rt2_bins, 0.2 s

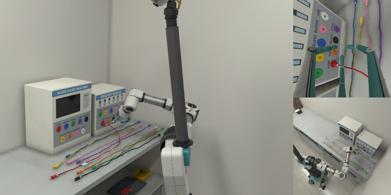R 500 -724 1002, 44 -67 -59, -29 52 -80, 38, tips 0 -25 200, 22 13 200, -22 13 199. Base. Camera -2 1280 1660, 15 -96 -23, -98 -17 6

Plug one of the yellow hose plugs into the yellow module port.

0 121 116 124 129 129 99 199 128 128 128 128 128 128 128 128 128 128 128 128
